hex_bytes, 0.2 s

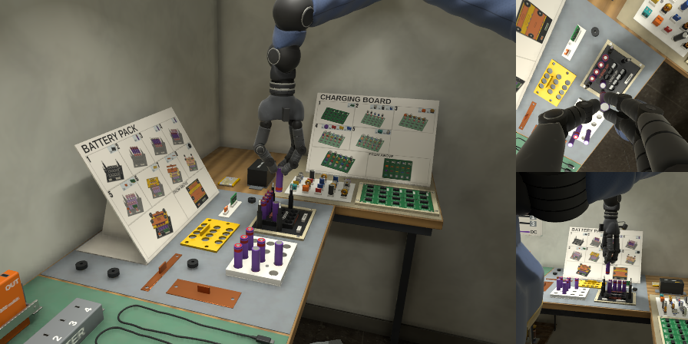R 56 340 952, -1 100 0, 98 1 20, 4, tips 0 -14 177, 15 12 178, -15 13 178. Base. Camera 1320, 0 35 94, 100 -1 0

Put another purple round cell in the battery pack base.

91E88A8D7800800800FFF8008187FB8007F27FF8007F07FF800800800
